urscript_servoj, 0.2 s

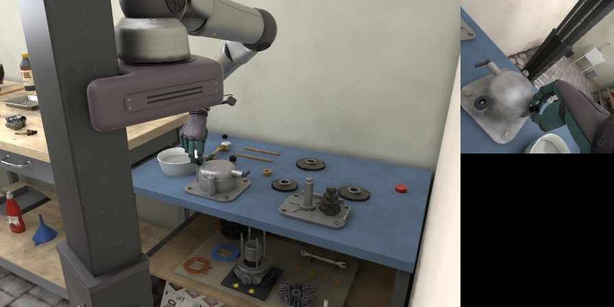R joints -14 103 59 64 117 -85 37, 353 295 84, 0 0 -100, -82 -58 0, 12, tips 13 34 123, 25 59 124, 5 62 124, -10 41 61, -21 40 55. Torso joints 949. Base. Camera -314 -639 572, 60 70 -38, 76 -65 -1
servoj([-0.2387, 1.7984, 1.0321, 1.1239, 2.0349, -1.4767, 0.6531])
rq_move(223)
set_thumb([0.013, 0.034, 0.123])
set_index([0.025, 0.059, 0.124])
set_middle([0.005, 0.062, 0.124])
set_ring([-0.010, 0.041, 0.061])
set_little([-0.021, 0.040, 0.055])
set_torso([0.949])
set_base([0.000, 0.000, 0.0000])

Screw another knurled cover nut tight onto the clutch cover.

servoj([-0.1912, 1.8069, 1.0462, 1.1377, 2.0751, -1.4320, 0.7623])
rq_move(254)
set_thumb([0.020, 0.070, 0.104])
set_index([0.021, 0.045, 0.117])
set_middle([0.005, 0.045, 0.116])
set_ring([-0.010, 0.041, 0.058])
set_little([-0.021, 0.040, 0.053])
